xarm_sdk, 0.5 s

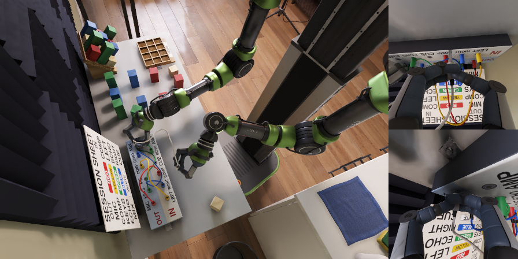R 610 -237 837, 66 27 -71, -52 83 -17, 0, tips 0 -6 126, 12 -4 125, -12 13 132. L 528 -27 894, 67 -17 -73, 36 93 12, 0, tips 0 7 128, 12 2 127, -12 -13 132. Base. Camera 679 177 1747, -32 -32 -89, -80 60 7
right.set_servo_cartesian([609.6, -237.2, 836.6, -166.4, 43.4, -138.4])
right.set_gripper_position(0)
right.move_thumb(0.0, -6.3, 125.5)
right.move_index(11.5, -3.8, 125.1)
right.move_middle(-11.5, 13.2, 132.2)
left.set_servo_cartesian([528.2, -27.2, 893.6, 170.7, 42.7, 152.5])
left.set_gripper_position(0)
left.move_thumb(0.0, 6.8, 128.0)
left.move_index(11.5, 2.2, 126.7)
left.move_middle(-11.5, -13.5, 132.1)
base.move(0.0, 0.0, 0.0)

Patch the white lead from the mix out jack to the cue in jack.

right.set_servo_cartesian([609.9, -237.0, 834.5, -166.7, 42.8, -138.7])
right.set_gripper_position(159)
right.move_thumb(0.0, -22.4, 129.8)
right.move_index(11.5, 19.4, 130.8)
right.move_middle(-11.5, 20.0, 130.0)
left.set_servo_cartesian([529.7, -27.6, 893.2, 170.7, 42.6, 152.5])
left.move_thumb(0.0, -7.2, 121.0)
left.move_index(11.5, 9.7, 120.5)
left.move_middle(-11.5, 14.5, 107.1)
